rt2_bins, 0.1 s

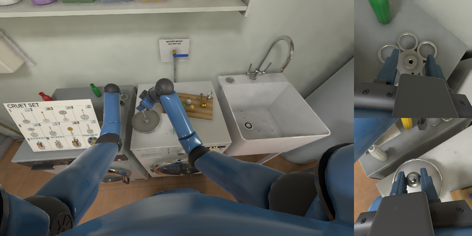R 560 145 189, 25 61 -75, 92 -38 0, 28. L 791 380 68, 62 37 -69, 51 -86 0, 52. Base. Camera 101 -6 729, 56 -5 -83, -8 -100 0

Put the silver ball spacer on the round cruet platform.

0 128 128 113 128 128 128 255 128 128 128 128 128 128 115 128 128 128
